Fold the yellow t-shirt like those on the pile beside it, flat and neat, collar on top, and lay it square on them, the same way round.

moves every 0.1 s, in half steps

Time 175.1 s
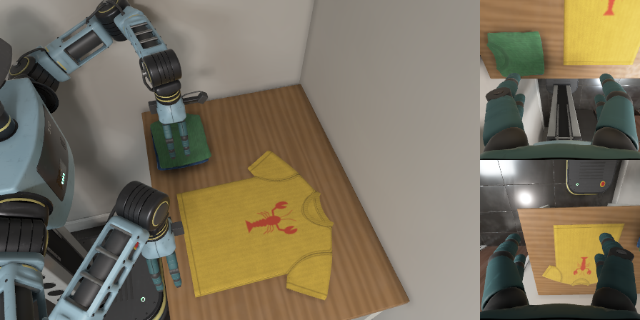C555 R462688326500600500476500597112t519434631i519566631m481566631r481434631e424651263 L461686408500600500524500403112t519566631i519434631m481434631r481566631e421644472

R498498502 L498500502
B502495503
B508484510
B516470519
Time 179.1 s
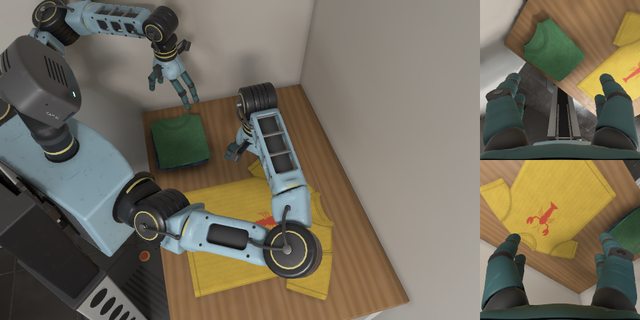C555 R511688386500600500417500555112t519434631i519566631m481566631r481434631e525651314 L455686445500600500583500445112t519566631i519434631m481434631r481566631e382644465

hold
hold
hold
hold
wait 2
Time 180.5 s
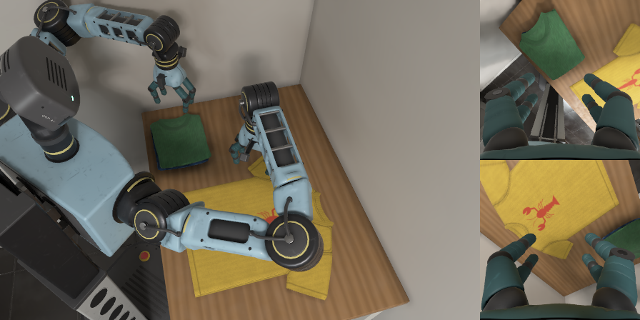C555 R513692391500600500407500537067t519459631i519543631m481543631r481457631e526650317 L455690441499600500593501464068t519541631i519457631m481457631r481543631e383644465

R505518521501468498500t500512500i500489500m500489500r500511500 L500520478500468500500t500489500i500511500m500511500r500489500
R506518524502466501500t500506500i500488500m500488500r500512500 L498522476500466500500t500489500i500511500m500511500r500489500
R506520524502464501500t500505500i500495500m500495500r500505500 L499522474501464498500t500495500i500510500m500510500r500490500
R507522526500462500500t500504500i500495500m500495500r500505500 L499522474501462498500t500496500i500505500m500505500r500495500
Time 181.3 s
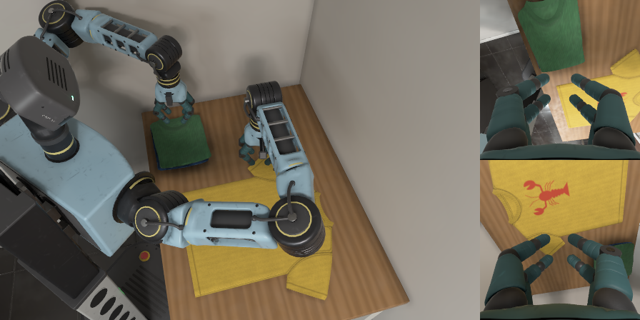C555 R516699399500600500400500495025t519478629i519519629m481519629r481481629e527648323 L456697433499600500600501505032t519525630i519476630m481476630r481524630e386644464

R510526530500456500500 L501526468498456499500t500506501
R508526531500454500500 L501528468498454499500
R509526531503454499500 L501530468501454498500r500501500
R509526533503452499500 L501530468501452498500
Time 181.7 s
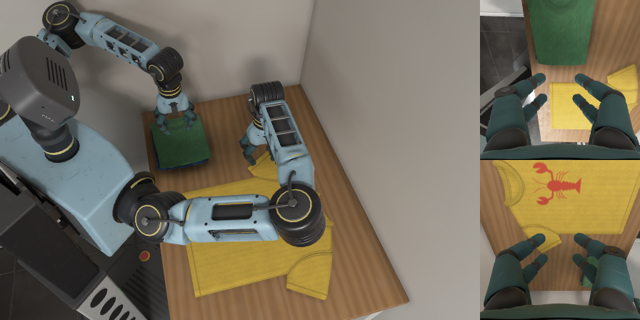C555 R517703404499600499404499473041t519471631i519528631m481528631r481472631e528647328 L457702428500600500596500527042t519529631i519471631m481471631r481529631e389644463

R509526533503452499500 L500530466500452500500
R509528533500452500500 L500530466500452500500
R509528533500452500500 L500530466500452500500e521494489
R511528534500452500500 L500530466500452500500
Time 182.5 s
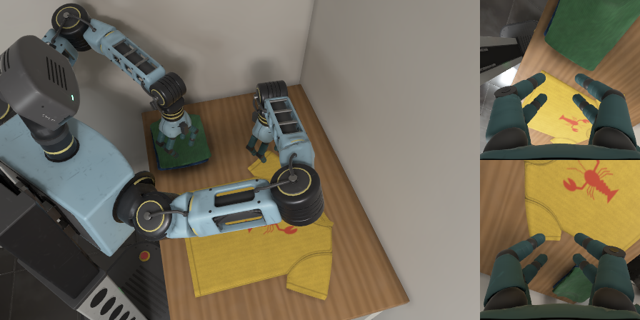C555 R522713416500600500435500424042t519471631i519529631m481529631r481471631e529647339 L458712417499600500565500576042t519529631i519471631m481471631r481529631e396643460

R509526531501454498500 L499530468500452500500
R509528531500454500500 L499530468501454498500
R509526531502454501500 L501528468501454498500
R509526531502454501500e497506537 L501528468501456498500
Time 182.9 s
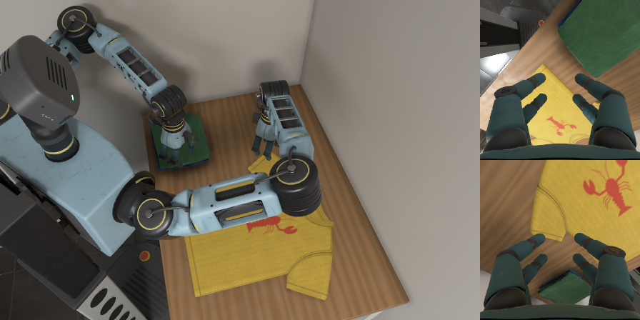C555 R524718421499600500456499410042t519471631i519529631m481529631r481471631e529649345 L459717412500600501544500590042t519529631i519471631m481471631r481529631e400644457

R510524530503456499500 L501526470498456499500
R508524529501458498500 L501526470498458499500
R506524528501460498500 L500526472500458500500
R506522528501460498500 L500524472500460500500
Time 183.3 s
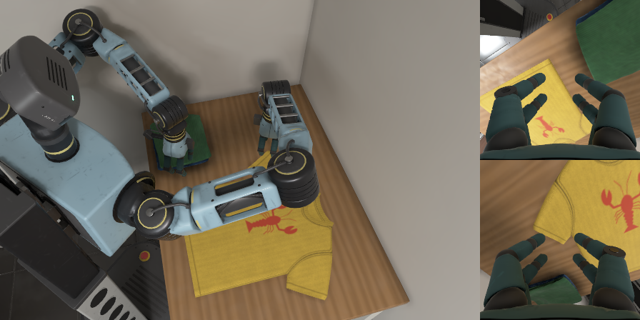C555 R526722426500600500479500402042t519471631i519529631m481529631r481471631e528650350 L459722407500600500521500598042t519529631i519471631m481471631r481529631e403644455

R507522526500462500500 L499522474500462500500
R508520524502464501500 L501522475500464500500
R506518524502466501500 L500522477500464500500
R504518523503466499500 L500520477500466500500
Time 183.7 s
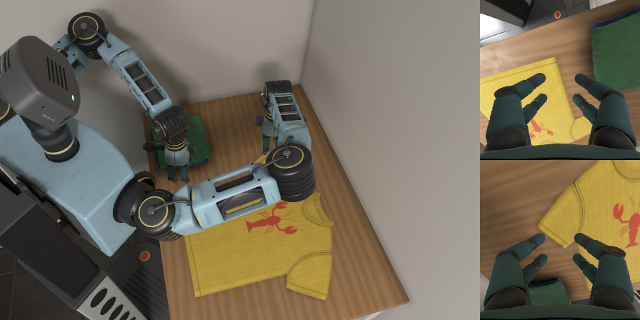C555 R527725429499600500497500400042t519471631i519529631m481529631r481471631e528652355 L460725404499600500503500600042t519529631i519471631m481471631r481529631e407644452

R505516521501468498500 L500518478498468499500
R504516519501470498500 L500518478499472497500
R504514517501474498500 L498516482501474498500
R504514517500476500500 L498516482500476500500
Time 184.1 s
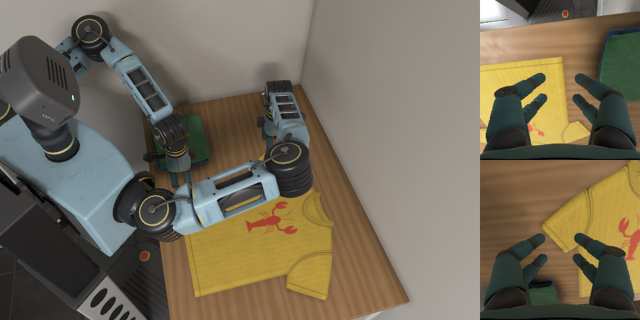C555 R528729433500600500516500401042t519471631i519529631m481529631r481471631e527654358 L460728400500600500484500599042t519529631i519471631m481471631r481529631e409645450

R502512516500478500500 L499514485500478500500
R503510514500480500500 L499512487500480500500
R501506509 L499508491500486500500
hold
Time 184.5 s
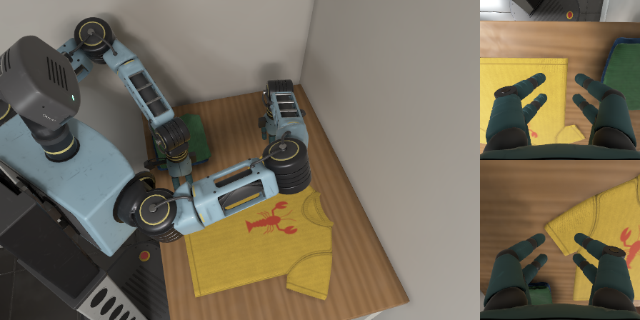C555 R529730435500600500526500403042t519471631i519529631m481529631r481471631e526655361 L461730398499600500474500597042t519529631i519471631m481471631r481529631e411645449

hold
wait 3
L496498499
R496498499 L494498498
R494496498
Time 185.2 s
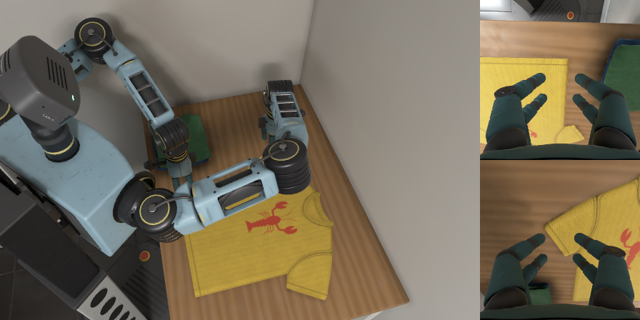C555 R529730435500600500526500403042t519471631i519529631m481529631r481471631e526656361 L460730398499600500474500596042t519529631i519471631m481471631r481529631e412645448

hold
R496498499500498500500
hold
hold
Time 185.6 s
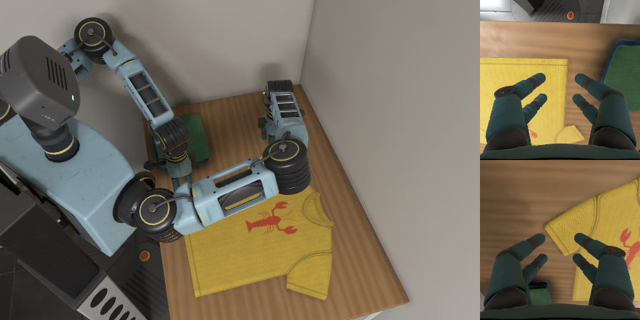C555 R529730435500600500527500404042t519471631i519529631m481529631r481471631e526656361 L460730398499600500474500596042t519529631i519471631m481471631r481529631e411645449

hold
R496506499 L498506499
R495514496 L499514497
R496522494 L500524496
R497528492 L500530496
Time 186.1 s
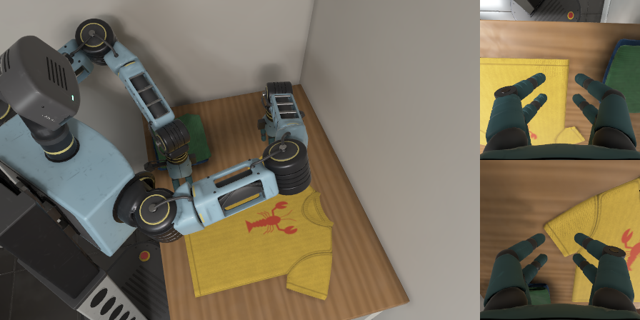C555 R529732435499600500527500404042t519471631i519529631m481529631r481471631e527656361 L460732398499600500474500596042t519529631i519471631m481471631r481529631e412646448

R497532492 L500534496
R497534492 L500536494
R495536492 L500538494
R495538492e499510502 L500538494
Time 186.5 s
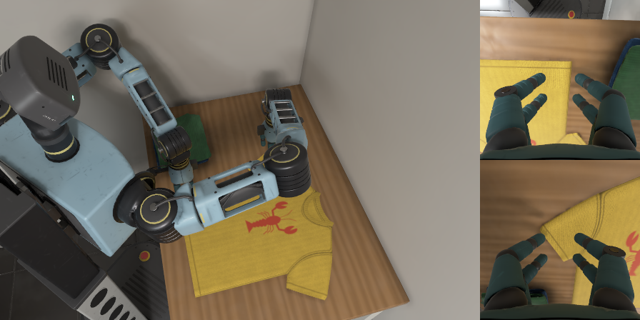C555 R528738434499600500527500404042t519471631i519529631m481529631r481471631e527659361 L461738397499600500474500596042t519529631i519471631m481471631r481529631e414649447

R497536492 L500536494
R497536492 L500536496e512514490
R498532495 L500532496
R498530495501502498500 L499530497
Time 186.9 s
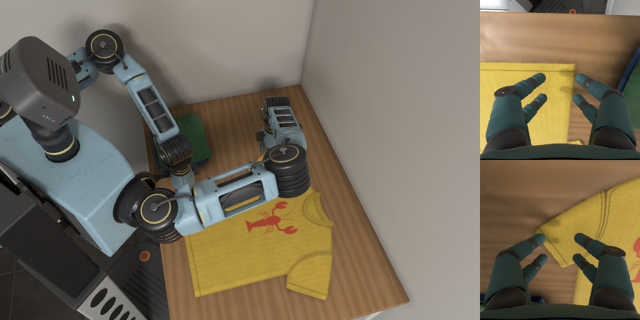C555 R528744433499600500527500404042t519471631i519529631m481529631r481471631e527660362 L461744396499600500474500596042t519529631i519471631m481471631r481529631e416652445

R498526495 L499526497
R497522497 L498524499
R496520499 L496522499
R498518499 L496518499
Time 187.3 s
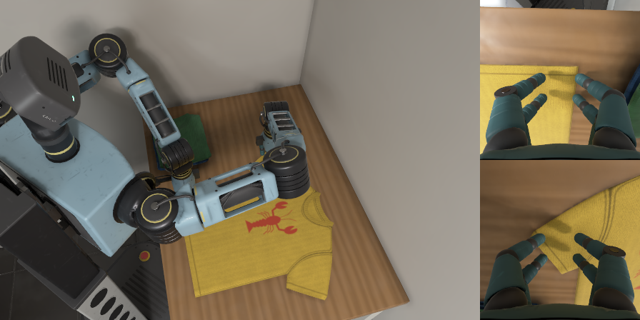C555 R528748432500600500526500403042t519471631i519529631m481529631r481471631e527662362 L461748396499600500474500596042t519529631i519471631m481471631r481529631e418654445

R498516499 L498516499
R498512499 L498514499
R496510499 L498510499
R496506499 L496508499
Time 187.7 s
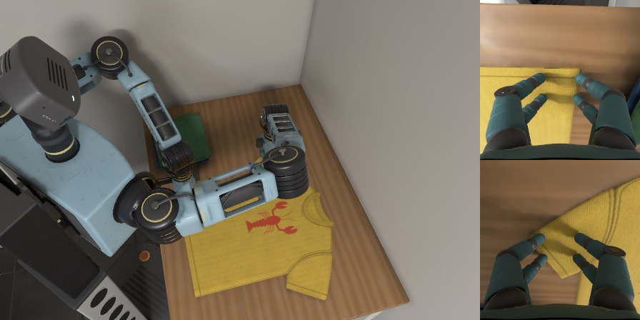C555 R528751432500600500526500403042t519471631i519529631m481529631r481471631e527663363 L461751396499600500474500596042t519529631i519471631m481471631r481529631e418655444

R496504499
R498502499 L498504499
R498502499
hold
hold
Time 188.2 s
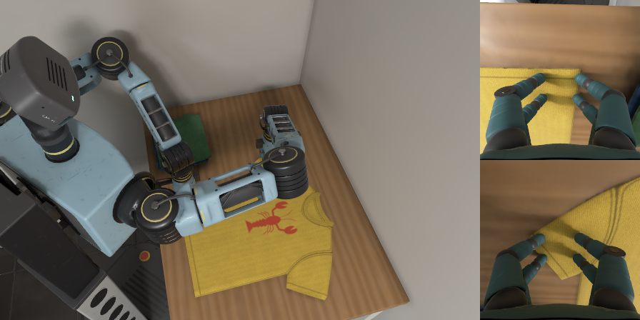C555 R528751432500600500526500403042t519471631i519529631m481529631r481471631e527664363 L461752396500600500474500596042t519529631i519471631m481471631r481529631e419656444

R498502499
L498504499
R498504499 Li500499500
Ri500500499r500500499 L497506501m500499500
Rm500500499
R498504499 Li500499500m500499500
hold
Li500499500
Rr500500501
Ri500500501
Rm500500501 Lr500501500
Rt500505500i500496501m500496501r500504501 Lt500496500i500504500m500504500r500495500
hold
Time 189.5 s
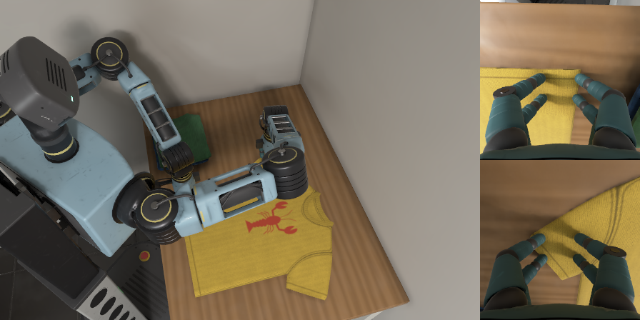C555 R528752432500600500526500403041t519472631i519529631m481529631r481471631e527664363 L461752396500600500474500596041t519529631i519471631m481471631r481528631e418656444

Rt500505500i500495500m500495500r500505500 Lt500496500
Rt500505500i500495500m500495500r500505500 Lt500496500i500504500m500504500r500495500
Rt500505500i500494500m500494500r500505500 Lt500496500i500504500m500504500r500495500
Rt500505500r500505500 Lt500496500m500499500r500495500
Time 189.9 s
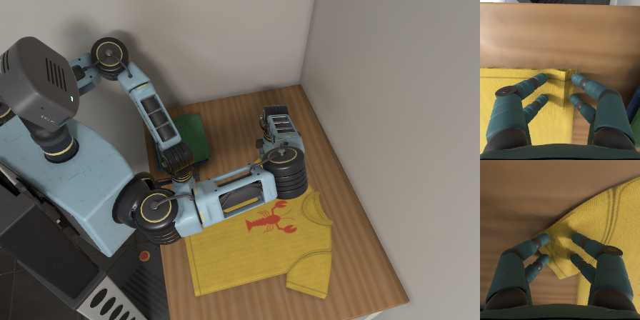C555 R528752432500600500526500403030t519478631i519524631m481524631r481475631e527664363 L461752396500600500474500596033t519523631i519474631m481474631r481523631e418656444

Rt500505500i500495500m500495500r500505500 Lt500496500i500504500r500495500
Rt500505500i500494500m500494500r500505500 Lt500496500i500504500r500495500
Rt500505500r500505500 Lt500496500r500495500
Rt500505500i500495500m500494500r500499500 Lt500496500i500499500r500495500
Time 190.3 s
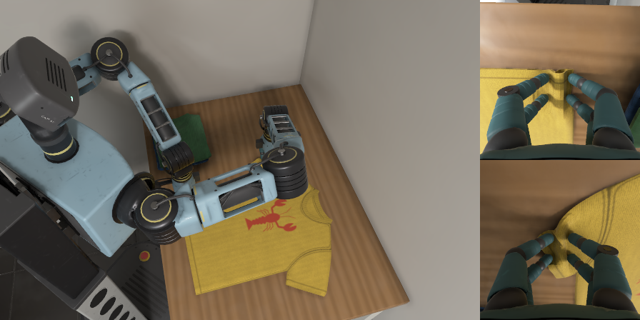C555 R528752432500600500526500403018t519484631i519519631m481519631r481480631e527664363 L461752396500600500474500596026t519519631i519477631m481474630r481517631e418656444

Rt500505500i500495500m500494500r500498500 Lt500496500r500495500
Rt500505500i500495500m500494500r500498500 Lt500496500r500496500
Rt500505500i500495500m500494500 Lt500496501i500498501r500496501
Rt500505500i500495500m500494500 L498504499t500496501r500496501
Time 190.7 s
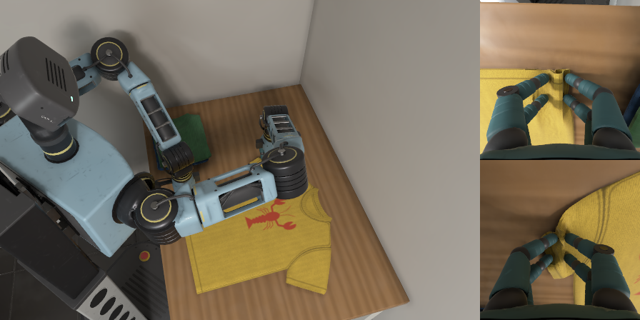C555 R528752432500600500526500403008t519490631i519514631m481513631r481480631e527664363 L461752396500600500474500596021t519514631i519477630m481473630r481513631e418656444

Rt500505500i500495500m500494500 Lt500496500r500495500
Rt500505500i500495500m500494500 Lt500494500r500495500
Rt500505500i500495500m500494500 Lt500494500r500494500
Rt500506500i500494500m500494500 Lt500495500r500495500
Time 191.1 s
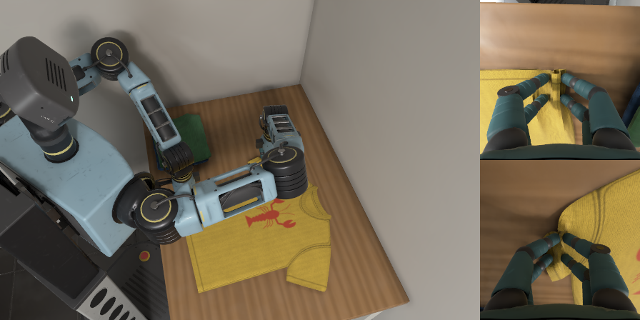C555 R528751432500600500526500403001t519494632i519511632m481508632r481480631e527664363 L461752396500600500474500596015t519508631i519477631m481473630r481507631e419656444

Rt500501499i500498499m500494499 Lt500495500r500495500
Rt500503498i500496498 Lt500495500r500495500
Rt500517490i500475486m500478486r500522491 Lt500495500r500496500
Rt500530480i500458468m500463468r500541475 Lt500487492i500522492m500522493r500480487
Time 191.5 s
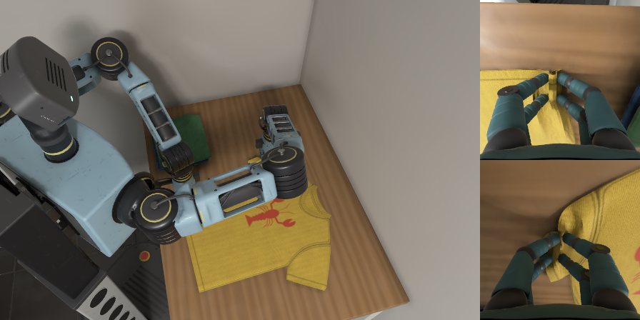C555 R528752432500600500526500403000t518494631i519511632m481501630r481482630e527664363 L461752396500600500474500596009t519502631i519477631m481473630r481502631e419656444

Rt500538469i500450450m500458452r500548460 Lt500475481i500542476m500543478r500464468
Rm500459453r500547461 Lt500469472i500551460m500552462r500458452
Rm500459454 Li500548462m500548464r500462456
Lt500471474
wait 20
R499494497 L497498501
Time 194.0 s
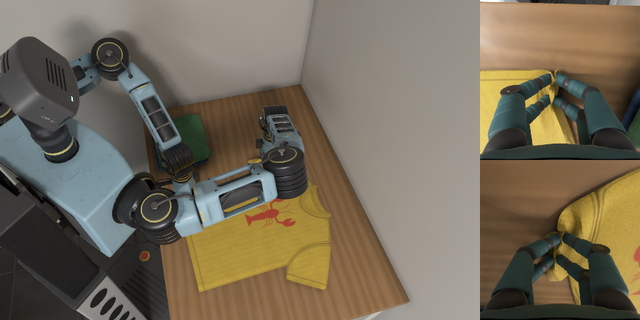C555 R528752432501600500526500403000t518495631i519510631m481500629r481484629e527664363 L461752396500600500474500596000t519498629i519483629m481480629r481496628e419656444

R499486497 L497492501
R500474496 L497486501
R498464493 L496482499
R499458491 L496478499
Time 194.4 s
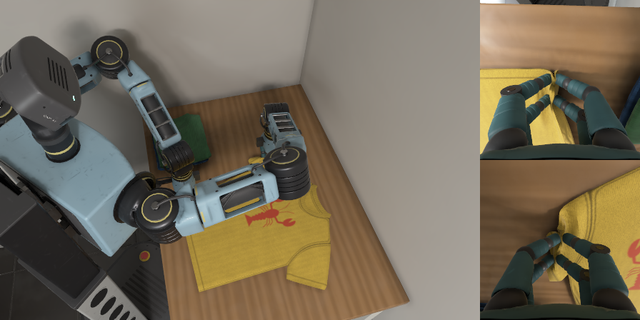C555 R529748431500600500526500403000t518495631i519510631m481500629r481484629e527662361 L461750396499600500474500596000t519498629i519483629m481480629r481496628e418655444

R499454491 L496476499
R499452491 L498474499
R502448490 L500470500
R502446488 L501468498
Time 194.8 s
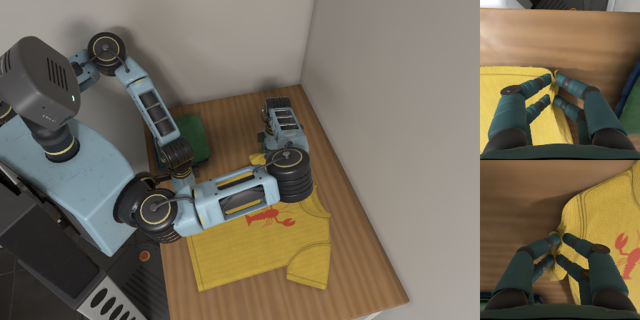C555 R529741430500600500526500403000t518495631i519510631m481500629r481484629e528659358 L461746396500600500474500596000t519498629i519483629m481480629r481496628e417653445

R503442486 L498466499
R503440486 L498464499
R501436485 L500460500
R504434484e500472477 L500458500500502500500
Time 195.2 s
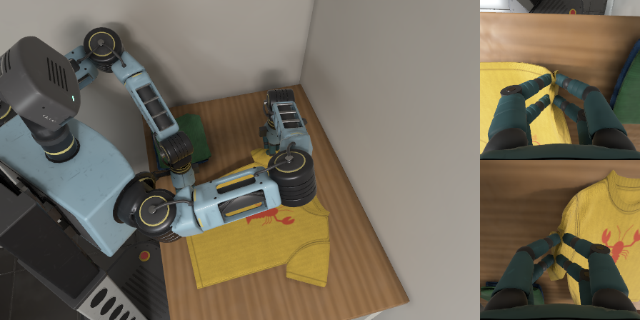C555 R530731428500600500526500403000t518495631i519510631m481500629r481484629e529656354 L462740396500600500474500596000t519498629i519483629m481480629r481496628e416650446

R503432482 L500456500
R505432481502502501500 L500454500
R506430479502504501500 L500452500503504499500
R506430479506506502500 L502450501506506500500
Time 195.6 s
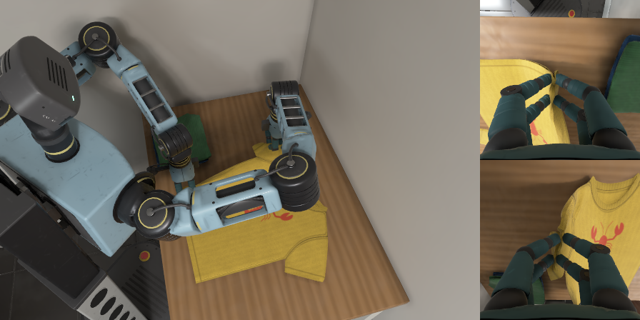C555 R531720425500600501525501403000t518495631i519510631m481500629r481484629e529651349 L462732396500600501475499597000t519498629i519483629m481480629r481496628e414647446

R509430478508510501500 L503448503508510501500
R509430476510510502500 L504448506510510502500
R512430475510512502500 L506446507512512502500
R514430475510512502500 L507446509512512502500
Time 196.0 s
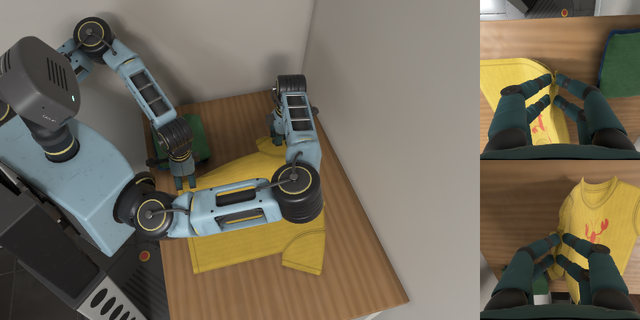C555 R533709421499600507519507402000t518495631i519510631m481500629r481484629e529649342 L463724397499600506481494598000t519498629i519483629m481480629r481496628e413642445

R514432475510512502500r500546461 L508444512512512502500
R516432474510512502500 L510444514511512500500
R517434472510512502500e497490463 L511444515511512500500
R519436473510512502500 L511444517511512500500
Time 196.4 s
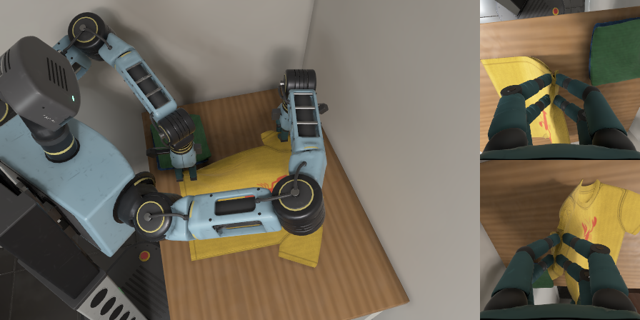C555 R536699418499599512513512402000t518495631i519510631m481500629r481484629e529649335 L465716399499599511487489598000t519498629i519483629m481480629r481496628e412638443

R518438475510510502500 L513444518512510502500
R518440475508510501500 L513446518510510502500
R518442475508510501500 L513448518510510502500
R518446475508510501500i500451451 L512450519510510502500
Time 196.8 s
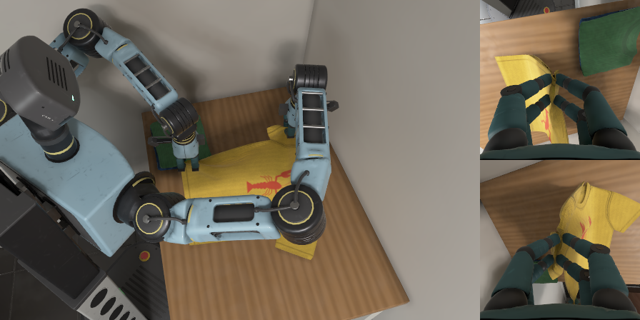C555 R540688413499598518507518402000t518495631i519510631m481500629r481484629e528648329 L468706403499598518493482598000t519498629i519483629m481480629r481496628e412635442

R518450475508510501500 L510450519510510502500
R517452477508508501500 L511454517508508501500
R517456479506508500500 L511456515508508501500
R514458480506506500500 L510460514506506500500
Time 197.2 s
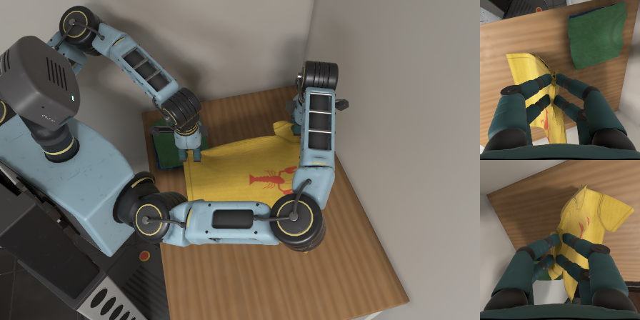C555 R543681410499597523502523403000t518495631i519510631m481500629r481484629e528648326 L470699406499598522498478598000t519498629i519483629m481480629r481496628e411632440

R513462482506506500500 L510462514506506500500
R511466483504506500500 L508466514506506500500
R510472485504506500500 L506470513506506500500
R506480489
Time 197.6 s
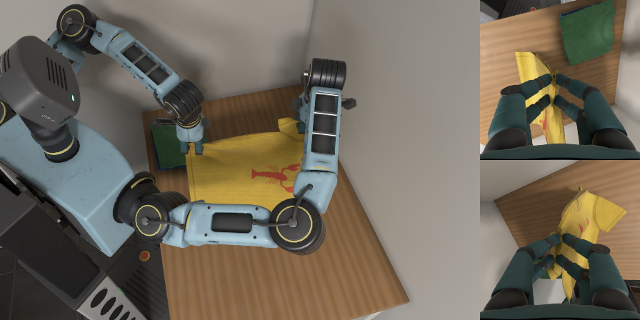C555 R545676407500597525499525403000t518495631i519510631m481500629r481484629e528648323 L472694408499597525501475597000t519498629i519483629m481480629r481496628e411630439

L500488504
R499494497
hold
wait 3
R499488497503502499500 L497488501503502499500
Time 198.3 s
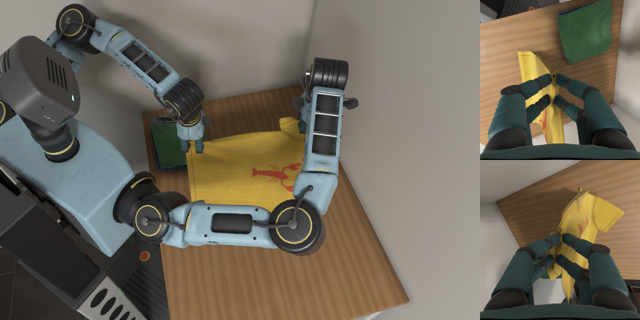C555 R546675407500597526498526403000t518495631i519510631m481500629r481484629e527648323 L472693408500597526502474597000t519498629i519483629m481480629r481496628e410630439

R502478494504506500500 L499478504505506498500
R504466491507508498500 L502468507507508498500
R504460489509508499500 L503462508507508498500
R505454487510510497500 L505458508509510499500
